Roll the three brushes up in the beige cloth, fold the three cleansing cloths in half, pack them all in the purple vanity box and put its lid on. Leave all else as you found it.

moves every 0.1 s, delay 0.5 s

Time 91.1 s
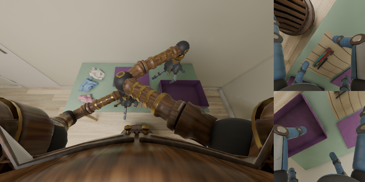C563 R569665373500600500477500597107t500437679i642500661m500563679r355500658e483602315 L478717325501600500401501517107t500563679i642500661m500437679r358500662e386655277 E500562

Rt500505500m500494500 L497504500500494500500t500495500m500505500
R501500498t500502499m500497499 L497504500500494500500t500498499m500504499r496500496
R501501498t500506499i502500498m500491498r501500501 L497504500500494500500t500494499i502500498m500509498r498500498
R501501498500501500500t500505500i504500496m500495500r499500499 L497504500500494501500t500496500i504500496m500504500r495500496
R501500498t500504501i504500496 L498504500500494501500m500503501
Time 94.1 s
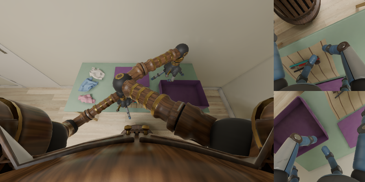C563 R569667370500600500483500599030t500476678i644500660m500525678r361500664e482603313 L471727327500600500406500467026t500524677i644500659m500478677r359500662e389660264 E500562

R504489497500499497500e498498499
R505487496500499496500e498500498
R506485496500500496500
R506483496500500495500
R506481495500499494500
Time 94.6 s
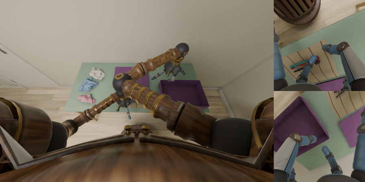C563 R570665370502600500483500599031t500475679i644500660m500525679r355500658e481603313 L471727327500600500406500467031t500526679i647500657m500475678r354500658e389660264 E500562

R507479494500499494500
R507477494500499494500e496496497
R508476494500499493500e496495497
R508475494500499492500e496500495
R508474495500499492500e498504495
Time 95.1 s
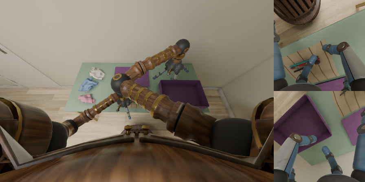C563 R572658369510600500483501598031t500475679i644500660m500525679r354500657e480602312 L471727327500600500406500467031t500526679i646500657m500475678r354500658e389660264 E500562

R509474496501498493500e500507496
R510476498501496493500e503508498
R510478501500494493500e505512499
R509481504500493493500e509515501
R509484505500492494500e510517501
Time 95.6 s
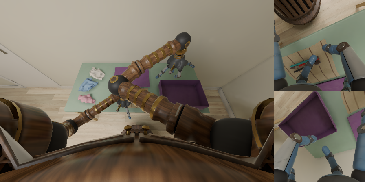C563 R576645366522598501481503598031t500475679i644500660m500525679r354500657e477601309 L471727327500600500406500467031t500526679i646500657m500475678r354500658e389660264 E500562

R508487506500491495500e512518502
R507489507499491495500e513519502
R506490507499491495500e514520502
R506491507499490495500e514520501
R505492507498489494500e515520500
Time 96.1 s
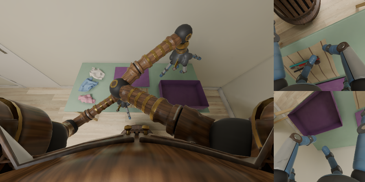C563 R581633367535594504473505596031t500475679i644500660m500525679r354500657e479606307 L471727327500600500406500467031t500526679i646500657m500475678r354500658e389660264 E500562

R504493507497489494500e516521500
R503493507497489494500e518521500
R502494507497488495500e518521500
R501496506496487494500e519521499
R500497505495487494500e520522497
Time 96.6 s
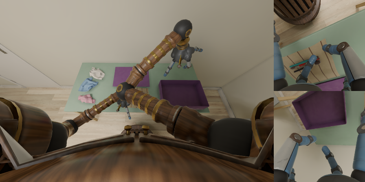C563 R584626371543590510457511590031t500475679i644500660m500525679r354500657e485616308 L471727327500600500406500467031t500526679i646500657m500475678r354500658e389660264 E500562

R498498505494486494500e520522496
R498501505494486493500e521522496
R497503504493486493500e521522494
R495504504492485493500e522521494
R495507503491485493500e523521493
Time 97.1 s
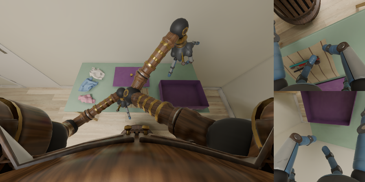C563 R585623376550585514440523577031t500475679i644500660m500525679r354500657e494628307 L471727327500600500406500467031t500526679i646500657m500475678r354500658e389660264 E500562

R495511502489484493500e523522491
R496513500488484493500e524521490
R496516500487484492500e524521488
R497518499486483491500e524520486
R498521498485482492500e524520485
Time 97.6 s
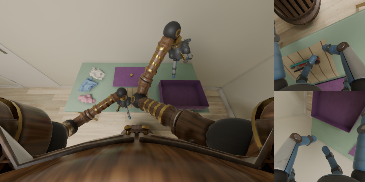C563 R583623379557580517426541554031t500475679i644500660m500525679r354500657e506640304 L471727327500600500406500467031t500526679i646500657m500475678r354500658e389660264 E500562

R499524496484482492500e525519484
R499527495482482491500e525519482
R500530494481483491500e525518481
R500533492481483492500e525517480
R499534489480482493500e525516478
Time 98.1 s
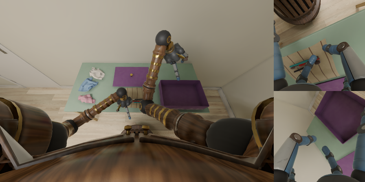C563 R580631380564575517423562517031t500475679i644500660m500525679r354500657e519652297 L471727327500600500406500467031t500526679i646500657m500475678r354500658e388660264 E500562

R499536486479482493500e524515476
R500538485479483494500e524513475
R499539486482484496500e525512477
R498533491489488500500e522509482
R497521500499494504500e516505491
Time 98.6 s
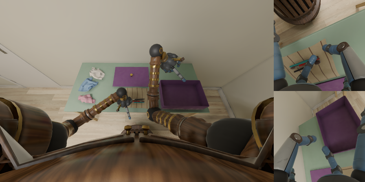C563 R579646378571569515437572470031t500475679i644500660m500525679r354500657e532663286 L471727327500600500406500467031t500526679i646500657m500475678r354500658e388660264 E500562

R496509507507499507500e511501499
R495504510510502509500e508500503 L500500500
R494502510511502510500e508500504
R494501510511502510500e508500503
R494501509510503510500e508500503
